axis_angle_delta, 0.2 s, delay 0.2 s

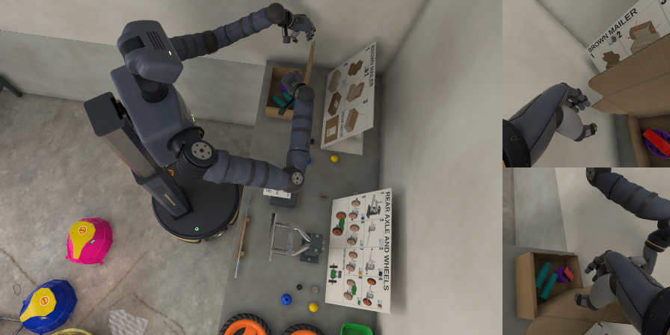R 572 -13 214, 41 20 -89, -15 98 15, 30, tips 15 16 124, 15 78 126, 6 44 74, -10 40 66, -22 39 59. L 714 148 272, 19 10 -98, -94 30 -15, 36, tips 15 -21 125, 21 -72 125, 4 -72 125, -12 -73 122, -28 -75 110. Base. Camera 40 -637 1386, 17 31 -94, 88 -48 0

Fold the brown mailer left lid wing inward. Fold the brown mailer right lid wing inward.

right position: -0.7 -7.0 3.7; rotation: 0.38 0.81 0.45 17.2; gripper: 3.0; thumb: 0.0 0.0 0.0; index: 0.1 0.0 0.0; middle: 0.0 0.0 -0.1; ring: 0.0 0.0 0.0; little: 0.0 0.0 0.0
left position: 3.8 -2.2 -2.0; rotation: -0.19 0.52 -0.83 21.4; gripper: 3.6; thumb: 0.0 -0.1 0.0; index: 0.0 0.0 0.0; middle: 0.0 0.0 0.0; little: 0.0 0.0 0.0
base: 0.0 0.0 0.0
